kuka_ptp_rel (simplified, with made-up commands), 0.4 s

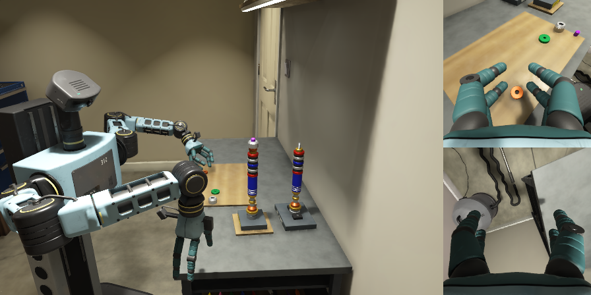R joints 108 35 -96 81 -76 96 136, 529 -173 108, 0 0 -100, 0 100 0, 112, tips 19 -66 131, 19 66 131, -19 66 131, -19 -66 131. L joints 86 139 -95 121 -38 50 -163, 318 471 60, 73 -41 -55, -49 -87 -1, 33, tips 19 25 131, 19 -24 131, -19 -25 131, -19 25 131. Torso joints 489. Base. Camera 810 -774 658, -30 88 -36, 95 31 -2

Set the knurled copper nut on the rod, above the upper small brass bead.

L: PTP_REL {A1 0.03, A2 0.07, A3 -0.08, A4 -0.20, A5 0.10, A6 0.19, A7 -0.25}
L: GRIP(33.4)
